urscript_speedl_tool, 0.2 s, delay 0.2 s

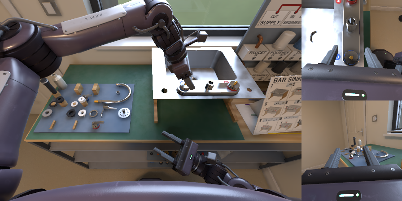R 37 461 159, -86 -20 46, 47 1 88, 57. L 156 359 371, 55 84 -2, -6 1 -100, 68. Base. Head 0 53. Camera 645, 0 80 60, 100 0 0

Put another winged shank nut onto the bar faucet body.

speedl(in_tool([0.000, 0.000, 0.000, 0.00, 0.00, 0.00]), a=5) # right
rq_move(122) # right
speedl(in_tool([-0.212, 0.035, -0.101, -0.22, -0.18, 0.41]), a=5) # left
rq_move(119) # left
set_base([0.000, 0.000, 0.00])
set_head([0.00, 0.00])
